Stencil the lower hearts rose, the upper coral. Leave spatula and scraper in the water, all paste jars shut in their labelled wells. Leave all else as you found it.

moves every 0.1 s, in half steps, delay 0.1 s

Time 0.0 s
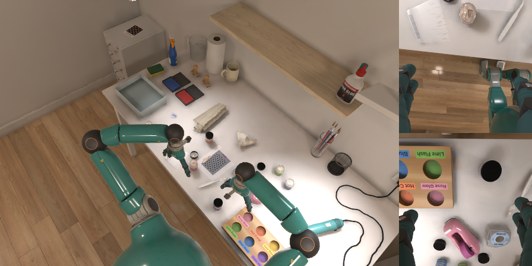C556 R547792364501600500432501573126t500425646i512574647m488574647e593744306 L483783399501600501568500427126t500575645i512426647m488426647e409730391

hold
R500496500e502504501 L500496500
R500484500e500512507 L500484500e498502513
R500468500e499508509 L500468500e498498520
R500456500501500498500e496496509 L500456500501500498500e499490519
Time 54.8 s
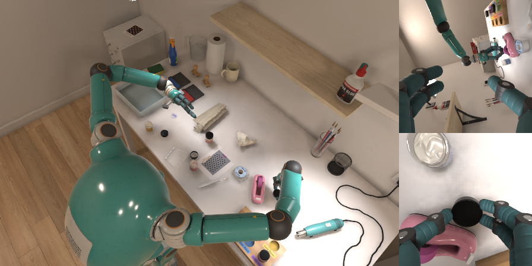C556 R600812381500600500526500403033t500475644i512525646m488525646e569732316 L498763457564500423526594522060t500539645i512462646m488462646e395732484

R540446544
R539470546
R529484535
R516492519
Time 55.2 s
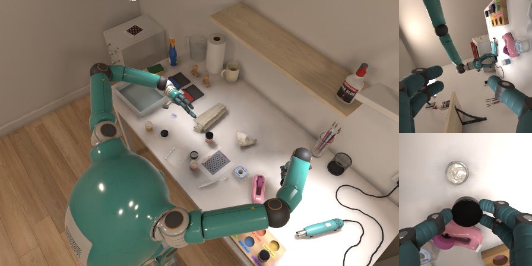C556 R607802389500600500526500403033t500475644i512525646m488525646e568729325 L498763457564500423526594522060t500539645i512462646m488462646e395732484

hold
hold
hold
hold
R516516509505500486500
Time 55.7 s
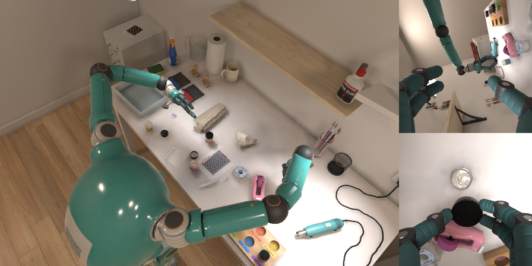C556 R608801390500600500526500403033t500475644i512525646m488525646e568730329 L498763457564500423526594522060t500539645i512462646m488462646e395732484

R528530516506500473500
R526536518506500473500
R521534515508500478500
R514528507503500488500
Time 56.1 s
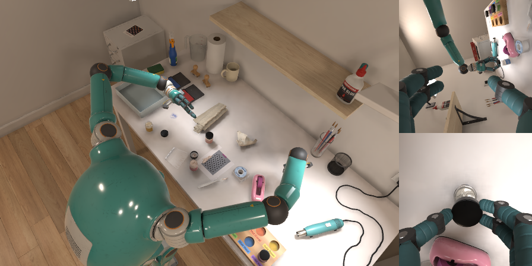C556 R613806393514599503526500403033t500475644i512525646m488525646e568731328 L498763457564500423526594522060t500539645i512462646m488462646e395732484

R509518501
R508508503
R509504504499500504500
R509502504497500515500
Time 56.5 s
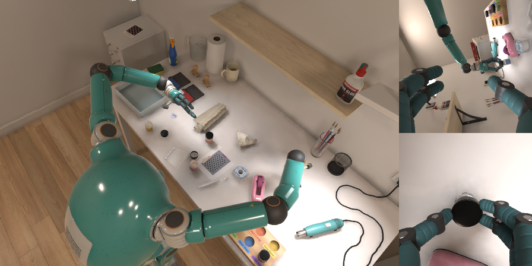C556 R616810395519598505526500403033t500475644i512525646m488525646e568733329 L498763457564500423526594522060t500539645i512462646m488462646e395732484

R509504501494500523500
R504506501493498524500
R502508501495500521500
R502510501497500512500
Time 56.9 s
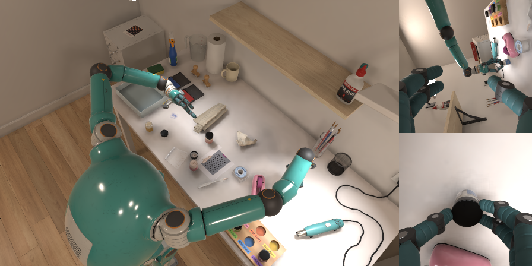C556 R617811395505600501526500403033t500475644i512525646m488525646e567738338 L498763457564500423526594522060t500539645i512462646m488462646e395732484

R500510500
R500508500
L500500500
hold
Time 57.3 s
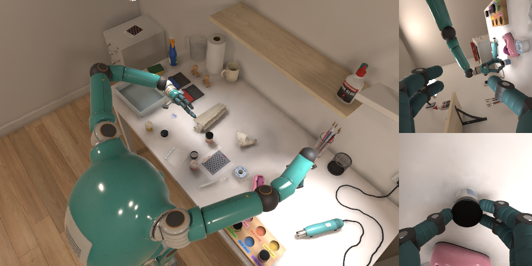C556 R617812395500600500526500403033t500475644i512525646m488525646e565742343 L498763457564500423526594522060t500539645i512462646m488462646e395732484

hold
R499478497
R498444499
R491404503506498502500
R475388507513492506500
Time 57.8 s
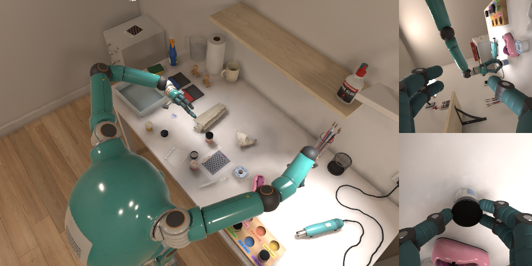C556 R617807395500600500526500403033t500475644i512525646m488525646e565738341 L498763457564500423526594522060t500539645i512462646m488462646e395732484

R448402513527484514500
R417430518540474520500e512460404
R396448524549468524500
R384458527557466527500
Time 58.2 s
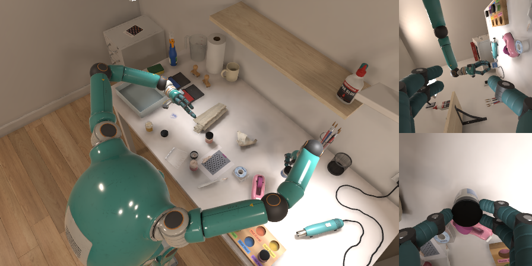C556 R606787398490598518537520409033t500475644i512525646m488525646e567727327 L498763457564500423526594522060t500539645i512462646m488462646e395732484

R380462529560464529500
R381466532561464527500
R380466534563468524500
R378466533567474519500
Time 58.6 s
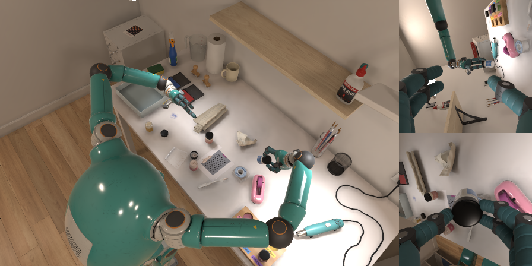C556 R580778405463578550549562439033t500475644i512525646m488525646e568730308 L498763457564500423526594522060t500539645i512462646m488462646e394732484

R376468532570478514500e495542448 L512500486
R378470533573482514500 L526500469
R380470534573484514500 L536500454
R382474533569484513500 L545500446
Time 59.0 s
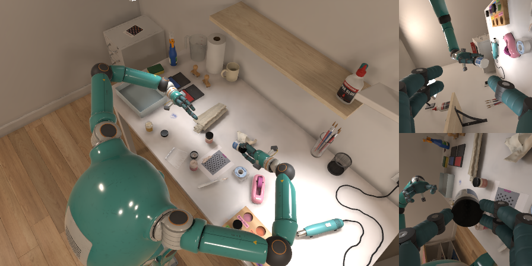C556 R552769412445541573547587487033t500475644i512525646m488525646e567740297 L500763454564500423526594522060t500539645i512462646m488462646e396733485

R406478528558488511500 L548500444
R433482520543492508500 L548500444
R463490511524496504500 L541498451
L532500461
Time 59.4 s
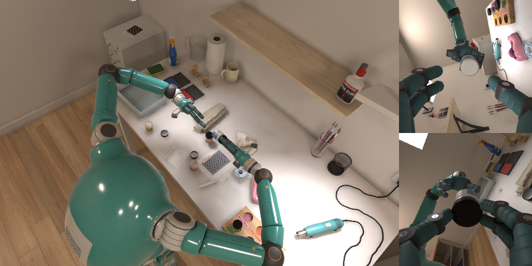C556 R532763418436504577540587529033t500475644i512525646m488525646e566759298 L511763442564500423526594522060t500539645i512462646m488462646e404736486

R498500499502500501500 L517500478e516498501
L506500492
L501500498
hold
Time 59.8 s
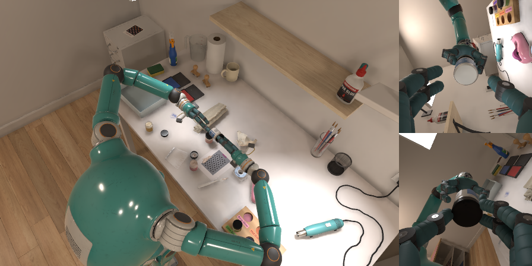C556 R530762418436500577539586532033t500475644i512525646m488525646e566762298 L515762436564500423526594522060t500539645i512462646m488462646e408736487

hold
L512500486
L528502470
L538502463
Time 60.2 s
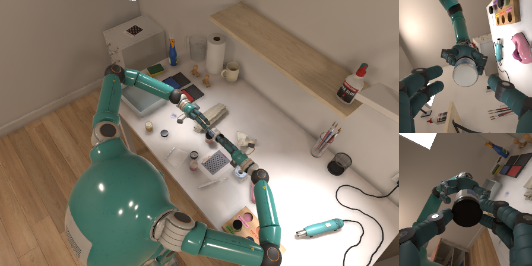C556 R530763418436500577539586532033t500475644i512525646m488525646e566762298 L516763435564500423526594522060t500539645i512462646m488462646e409737487

L537502464
L523500477
L508500491
hold
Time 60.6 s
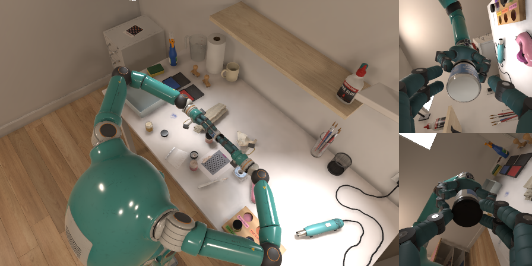C556 R530763418436500577538587532033t500475644i512525646m488525646e566762298 L523763428564500423526594522060t500539645i512462646m488462646e417739487

hold
Lt500495500i500505500m500505500
hold
Lt500495500
Lt500495500i500504500m500505500
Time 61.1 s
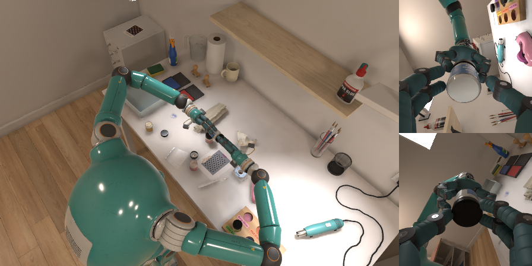C556 R530763418436500577539587532033t500475644i512525646m488525646e566762298 L523763428564500423526594522054t500536645i512465646m488465646e417739487

Lt500495500i500504500
Lt500495500i500504500m500505500
Lt500495500i500504500m500505500
Lt500495500i500504500m500505500
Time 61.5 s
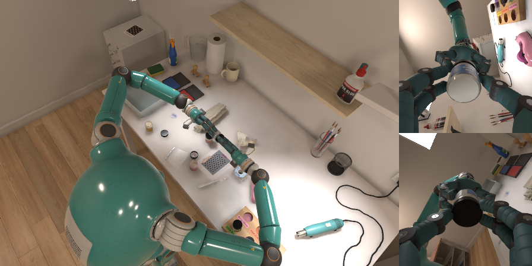C556 R530763418436500577539587532033t500475644i512525646m488525646e566762298 L523763428564500423526594522043t500530645i512469646m488471646e417739487

Lt500495500i500504500m500504500
Rt500530487m500472489 Lt500495500i500504500m500504500
Lt500500501i500504500m500499500
Lt500501500i500504500
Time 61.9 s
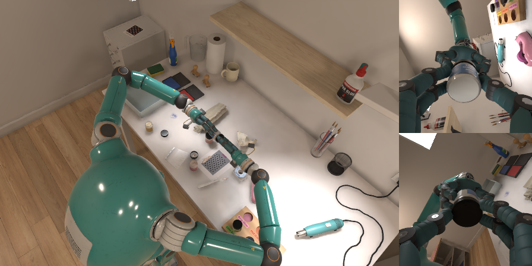C556 R530763418436500577539587532033t500475644i512525646m488525646e566762298 L523763428564500423526594522034t500525646i512474646m488474647e417739487

Li500504501
Lt500494498i500502499m500504499
Lt500483495i500510497m500512497
Lt500481494i500512496m500514497
Lt500482493i500513496m500514496
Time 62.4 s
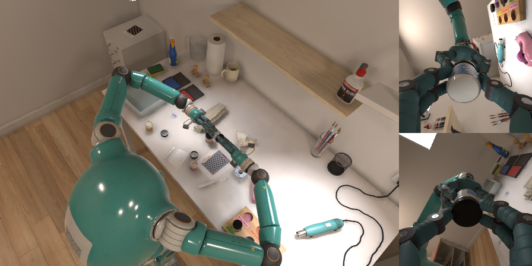C556 R530763418436500577538587532033t500475644i512525646m488525646e566762298 L523763428564500423526594522031t500523645i512476646m488474646e417739487

Lt500479492i500516495m500517495
Lt500478491i500517494m500518494
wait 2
R499500502474500531500 L500500500526500469500
R501500503451500561500e508468503 L502498501551500440500
R502498501441502571500 L502498501559500429500e494522501
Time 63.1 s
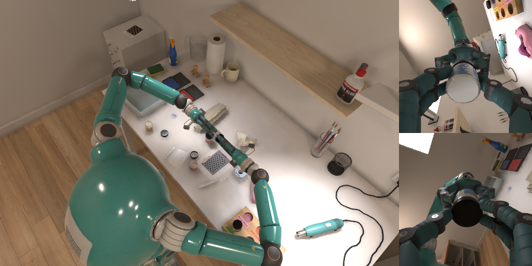C556 R530763419435500576524595520033t500475644i512525646m488525646e566761298 L523763428564500423540585534030t500523645i512477646m488475646e416740487

R502498501440502573500 L503498499560500427500
R502498501440500573500 L501498498560500427500
R501500503440500573500 L500500500560500427500
R501500503440500573500 L501498498560500427500
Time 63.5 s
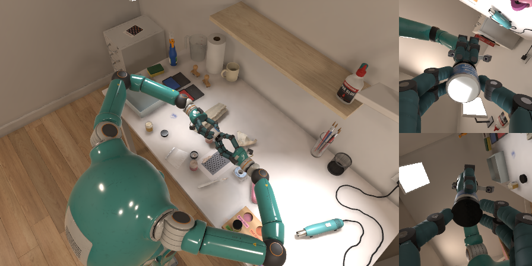C556 R530762419435500576471593476033t500475644i512525646m488525646e567753299 L524763428565500424573531561030t500523645i512477646m488475646e415746487

R501500503440500573500e504466508 L501498498560500427500t500477490i500518494m500519494e497524498
R501500503440500573500 L501498498560502427500t500474488i500520493m500521493
R501500503440500570500 L499498497560502427500t500471486i500522492m500524492
R501500503440500570500 L499500497559500429500t500470485i500524491m500525491
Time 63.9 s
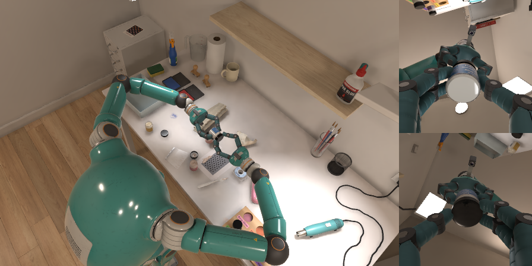C556 R530763419435500576432546443033t500475644i512526646m488525646e568747301 L524762428564500423571461559029t500522645i512477646m488475646e414752487

R501500503442502570500 L499500497558500430500
R502500501455502554500 L499500497545500446500
R502498501471500536500e500482510 L501500496529500464500
R501498503478500529500 L499500497524500473500
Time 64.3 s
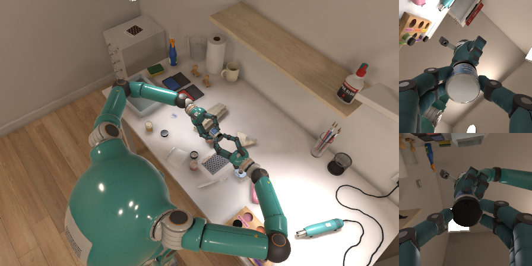C556 R530763419436500577424489436033t500475644i512525646m488525646e568742302 L524762428565499424542417536029t500522645i512477646m488475646e413759486

R501500503478500529500 L498500496524502473500
R499500502476500527500 L498502496524502473500
R499498502477500526500 L499500497523500474500
R499500502486500517500 L501500498514500483500
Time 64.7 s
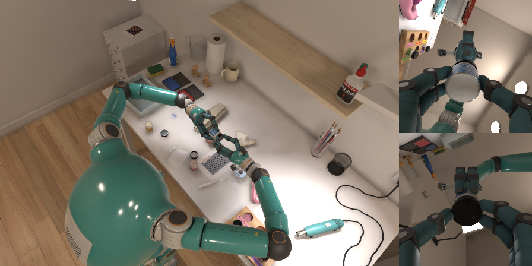C556 R530763419436500577428464440033t500475644i512525646m488524646e568739303 L524762428564500423525405521029t500522644i512476646m488476646e413762485

R497500501494500508500 L500500500
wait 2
R500498500
hold
Lt500484494i500514496m500512496
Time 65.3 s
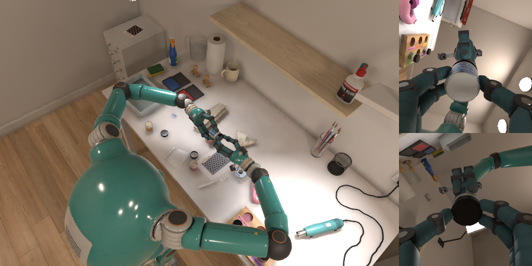C556 R530763419436500577430460441033t500475644i512525646m488524646e568739303 L524762428564500423521404518029t500522644i512475646m488476646e413763485

Lt500499500i500501500m500501500
Lt500501500i500499500m500499500
Lt500502500i500498500m500497500
Lt500503500i500497500m500496500
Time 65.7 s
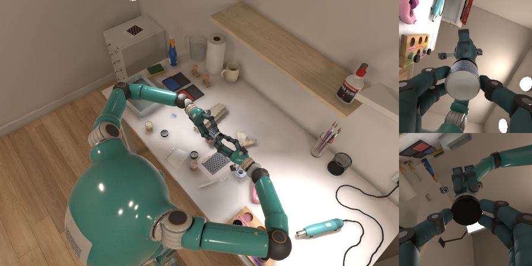C556 R530763420436500577430459442033t500475645i512526646m488524646e568739303 L524762428564500423521404518033t500524645i512473647m488475646e413763485

Lt500509500i500493500m500492500
Lt500515500i500490500m500487500
Lt500512500m500491500
Lt500506500
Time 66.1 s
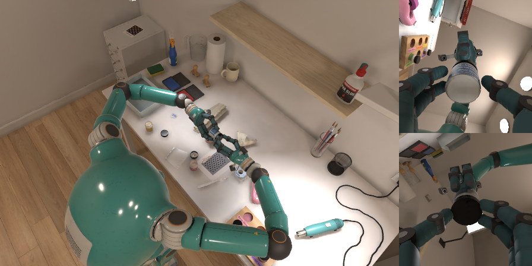C556 R530763420436500577430458442033t500475645i512526646m488524646e568739303 L524762428564500423520404517044t500530645i512469647m488469646e413763485

hold
L490500510
L473500532e469486503
R509500487 L459500549487500515500
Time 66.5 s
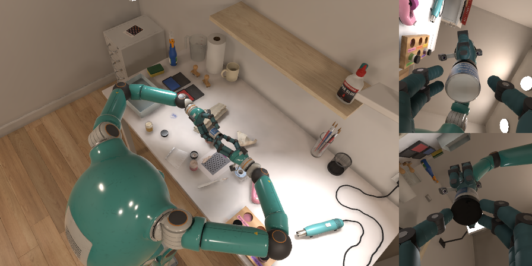C556 R530763420436500577431458442033t500475645i512526646m488524646e568739303 L523762429564500423520404517059t500539645i512462647m488462646e412763485

R525498464 L454502553465500544500
R539504432497498491500 L458502547445500566500
R548512405490494472500 L465500537434500578500
R548520387484488453500 L471500531431500583500
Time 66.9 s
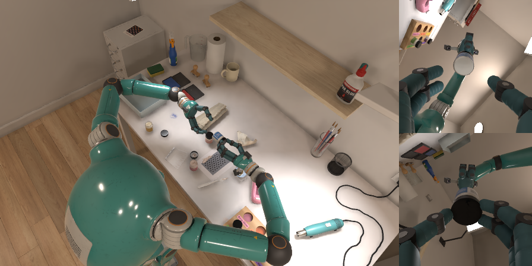C556 R534763414436501576430458442033t500475645i512526646m488524646e567736296 L515762438564500424540415533060t500539645i512462647m488462646e402756486

R541528380477486438500 L471500531429500585500
R535532378473484430500 L471502531428500587500e486456500
R532534379472482428500 L471502531428502587500e488456499
R534536380473480430500 L471500531429500585500
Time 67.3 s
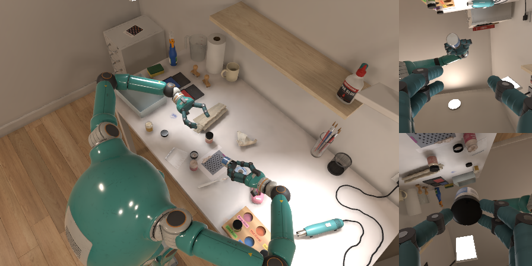C556 R544769390437535569423479440033t500475645i512526646m488524646e558724278 L508762445565500424575480563060t500539645i512462647m488462646e397746486

R535536378470474434500 L471500531429500585500
R534536380465468437500 L472502530432500582500
R534536383460464441500 L476502527435500577500
R534536383459462443500 L480500522446500565500
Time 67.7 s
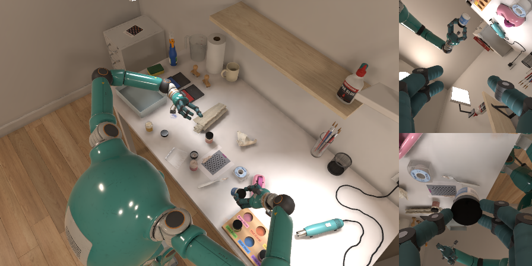C556 R551778363456576548430504429033t500475645i512526646m488524646e547720265 L502762452565500424562559552060t500539645i512462647m488462646e394740485

R534538380458460445500 L484502516462502549500
R529546391462464450500e470504472 L492500509478502529500
R523560414468470459500e479508478 L498500503490500510500
R516566445479480474500
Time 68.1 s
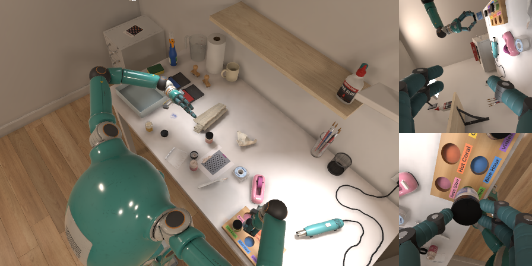C556 R560788333488599510457504410033t500475645i512526646m488524646e540720258 L498763457564500423527594523060t500539645i512462647m488462646e392737484

R507566476489490488500
R502548494
R499522502
R499504502t500528488i500476491m500477491
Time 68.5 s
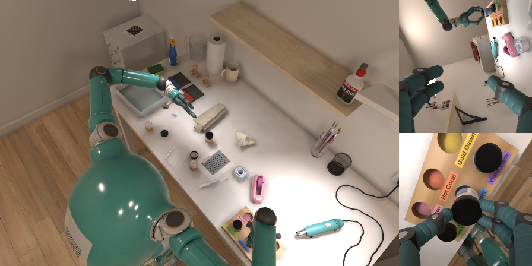C556 R563801326500600500466500406033t500475645i512526646m488524646e540721258 L498763457564500423526594522060t500539645i512462647m488462646e392737484

Rt500522492i500481494m500481493
Rt500521493m500482494
R503502499504500505500
R504508501509500516500t500522492
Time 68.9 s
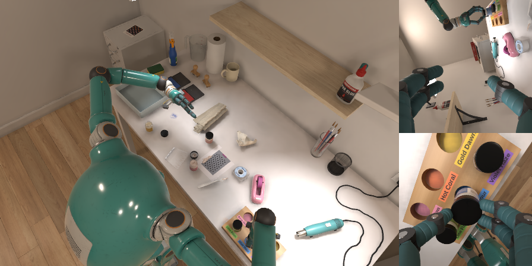C556 R563802326500600500466500406033t500474645i512525646m488524646e540721258 L498763457564500423526594522060t500539645i512462647m488462646e392737484

R507514500511502522500
R507514500513502523500
R507514500512500518500
R503518499
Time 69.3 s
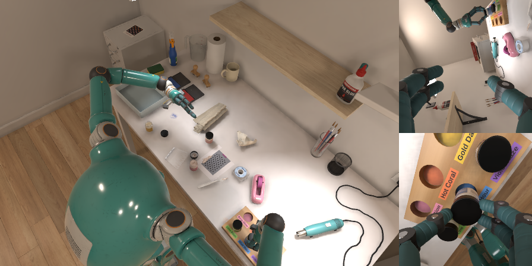C556 R564804326486599508465502406033t500474645i512525646m488523646e541721258 L498763457564500423526594522060t500539645i512462647m488462646e392737484

R503516499t500525490i500479493m500480493
R507510497t500529488i500477492m500478492
R507504497498500496500t500531486i500475491m500475490
R497504501495500489500
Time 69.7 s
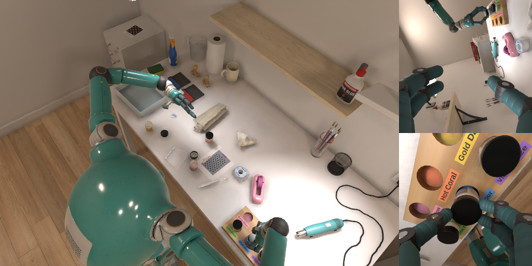C556 R564807326482598510465503406033t500474645i512525646m488523646e542721259 L498763457564500423526594522060t500539645i512462647m488462646e392737484

R489506505492500483500
R487508505492500480500
R488510504494500484500
R493512503
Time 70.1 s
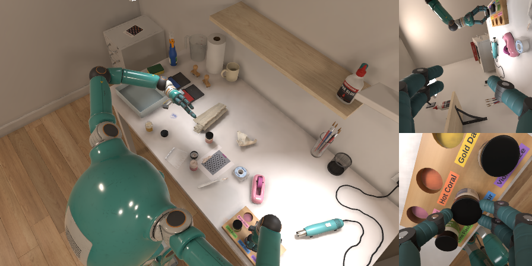C556 R563809327493600506466503406033t500475645i512525646m488523646e542721259 L498763457564500423526594522060t500539645i512462647m488462646e392737484

R497512501
R497510501
R497506501
R500504500
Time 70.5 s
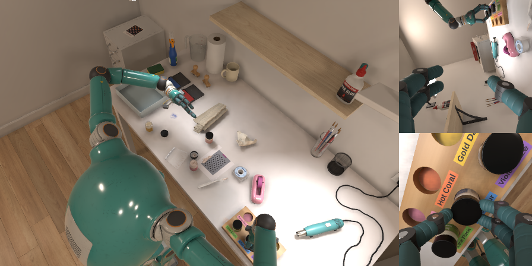C556 R562811327496600505466503406033t500475645i512525646m488523646e542721260 L498763457564500423526594522060t500539645i512462647m488462646e392737484

hold
hold
Rt500524491i500480494m500481494
Rt500508498i500493499m500493499 L500500500
Rt500499500i500501500m500501500
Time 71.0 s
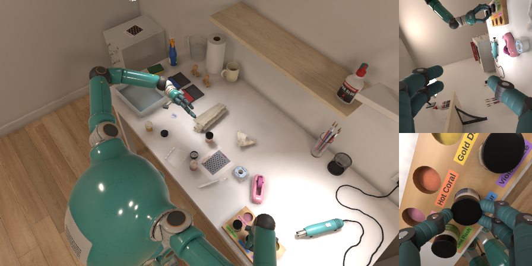C556 R562812327496600505466503406033t500475645i512526646m488523646e542721260 L498763457564500423526594522060t500539645i512462647m488462646e392737484

Rt500498500i500502500m500502500
Rt500497500i500503500m500503500
Rt500496500i500503500m500503500
Rt500490500i500509500m500511500
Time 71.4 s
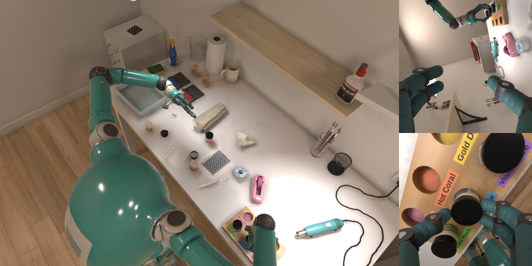C556 R562812327496600505466503406039t500472645i512529646m488526647e542721260 L498763457564500423526594522060t500539645i512462647m488462646e392737484

Ri500507500m500511500
Rm500507500
hold
R500496500
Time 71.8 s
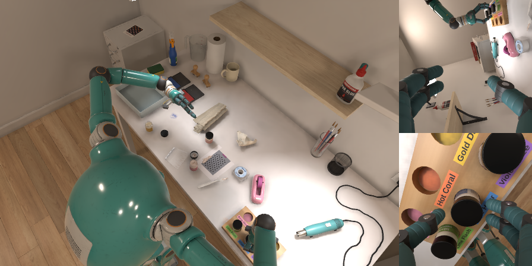C556 R562812327496600505466503406056t500463645i512536646m488536647e543721260 L498763457564500423526594522060t500539645i512462647m488462646e392737484

R500474500
R498448503500498500500
R493424517500490500500
R487416537500478500500
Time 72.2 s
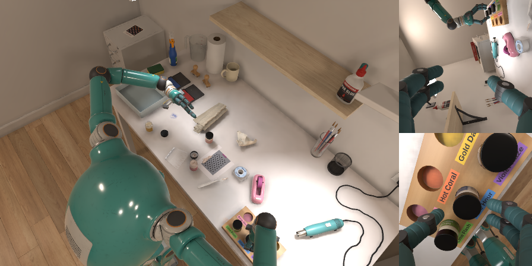C556 R562806327496600505466503406057t500462645i512536646m488536647e541720258 L498763457564500423526594522060t500539645i512462647m488462646e392737484

R477446569501456498500
R464484599499438497500
R458504614499430497500
R460510615502428497500e574500614
